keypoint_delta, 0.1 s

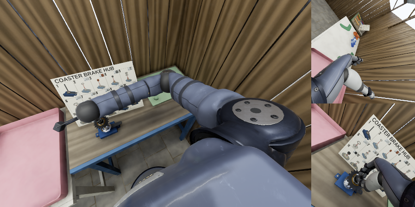R -286 515 275, 0 100 0, -56 0 83, 10, tips 15 32 125, 24 56 125, 6 56 125, -10 43 56, -22 41 51. L -610 180 7, -60 -7 80, 75 -40 53, 96, tips 15 12 123, 21 -106 124, 4 -106 125, -13 -107 122, -28 -104 102. Base. Head -36 55. Camera 1518, 0 82 58, 100 0 0

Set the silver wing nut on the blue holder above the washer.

R501500498502500496497500504t501497500i500504500m500503500r500499500l501499500 L500500500500500501500499501 B500500500 E501500
